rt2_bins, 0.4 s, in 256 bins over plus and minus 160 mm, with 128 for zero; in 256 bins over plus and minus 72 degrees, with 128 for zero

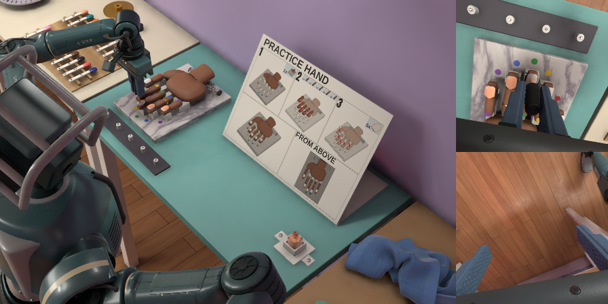R 57 -590 950, 0 0 -100, 0 100 0, 110. L 343 453 889, 0 1 -100, -26 96 1, 18. Base. Camera 32 -912 2045, 27 65 -72, 91 -41 -3

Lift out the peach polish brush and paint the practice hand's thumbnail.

0 128 128 128 128 128 128 0 124 127 131 128 128 128 237 128 128 128
